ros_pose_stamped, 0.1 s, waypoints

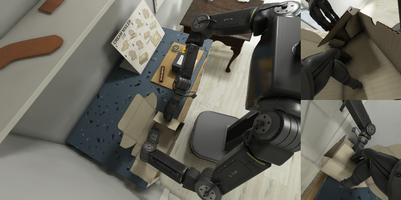R 393 120 895, 4 17 -98, 25 95 18, 69, tips 13 0 104, 18 80 106, 4 82 105, -11 79 102, -22 77 91. L 452 265 814, 7 0 -100, -3 100 -1, 71, tips 12 2 104, 19 -81 105, 3 -81 105, -10 -81 102, -23 -81 89. Base. Camera 313 391 1759, 25 -34 -91, -94 -31 -14
right_pose: {position: {x: 0.3927, y: 0.1203, z: 0.8952}, orientation: {x: 0.125, y: 0.988, z: 0.088, w: 0.011}}
right_gripper: {position: 0.0685}
right_thumb: {thumb_x: 0.0128, thumb_y: 0.0000, thumb_z: 0.1045}
right_index: {index_x: 0.0180, index_y: 0.0800, index_z: 0.1056}
right_middle: {middle_x: 0.0035, middle_y: 0.0822, middle_z: 0.1050}
right_ring: {ring_x: -0.0108, ring_y: 0.0789, ring_z: 0.1024}
right_little: {little_x: -0.0224, little_y: 0.0771, little_z: 0.0909}
left_pose: {position: {x: 0.4520, y: 0.2651, z: 0.8140}, orientation: {x: -0.017, y: 0.999, z: -0.003, w: 0.036}}
left_gripper: {position: 0.0708}
left_thumb: {thumb_x: 0.0123, thumb_y: 0.0023, thumb_z: 0.1045}
left_index: {index_x: 0.0190, index_y: -0.0813, index_z: 0.1046}
left_middle: {middle_x: 0.0029, middle_y: -0.0808, middle_z: 0.1050}
left_ring: {ring_x: -0.0102, ring_y: -0.0814, ring_z: 0.1021}
left_little: {little_x: -0.0230, little_y: -0.0810, little_z: 0.0894}
base: {forward: 0.0000, left: 0.0000, turn_left: 0.000}

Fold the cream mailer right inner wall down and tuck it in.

right_pose: {position: {x: 0.3947, y: 0.1230, z: 0.8820}, orientation: {x: 0.127, y: 0.988, z: 0.085, w: 0.010}}
right_gripper: {position: 0.0687}
right_index: {index_x: 0.0178, index_y: 0.0812, index_z: 0.1055}
right_middle: {middle_x: 0.0035, middle_y: 0.0814, middle_z: 0.1055}
right_ring: {ring_x: -0.0108, ring_y: 0.0791, ring_z: 0.1024}
right_little: {little_x: -0.0230, little_y: 0.0799, little_z: 0.0895}
left_pose: {position: {x: 0.4524, y: 0.2652, z: 0.8061}, orientation: {x: -0.021, y: 0.999, z: -0.001, w: 0.033}}
left_gripper: {position: 0.0555}
left_thumb: {thumb_x: 0.0132, thumb_y: -0.0016, thumb_z: 0.1054}
left_index: {index_x: 0.0179, index_y: -0.0803, index_z: 0.1056}
left_middle: {middle_x: 0.0027, middle_y: -0.0801, middle_z: 0.1053}
left_ring: {ring_x: -0.0102, ring_y: -0.0812, ring_z: 0.1021}
left_little: {little_x: -0.0235, little_y: -0.0824, little_z: 0.0882}
base: {forward: -0.0001, left: -0.0001, turn_left: 0.000}
